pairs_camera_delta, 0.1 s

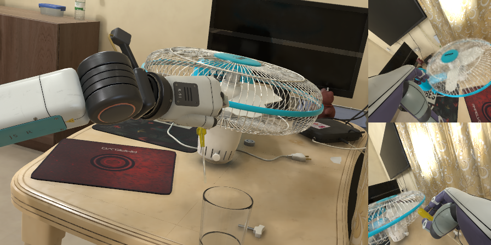R 25 -31 754, 8 20 98, 99 -11 -6, 13, tips 16 34 121, 24 63 122, 6 62 122, -8 29 64, -17 31 56. L -104 -306 1036, -12 95 29, -91 1 -41, 93, tips 15 10 122, 21 -103 119, 4 -105 123, -13 -106 119, -28 -102 98. Camera 402, 12 -95 -29

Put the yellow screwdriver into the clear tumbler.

R: position x=+23 y=-4 z=-17 rotation rx=+6.5 ry=+5.1 rz=+3.4 grip=-13 thumb thumb_x=+1 thumb_y=+12 thumb_z=-4 index index_x=-1 index_y=-5 index_z=-2 middle middle_x=+0 middle_y=-6 middle_z=-2 ring ring_x=+0 ring_y=+0 ring_z=-1 little little_x=+1 little_y=+0 little_z=+1 | L: position x=+0 y=+0 z=+0
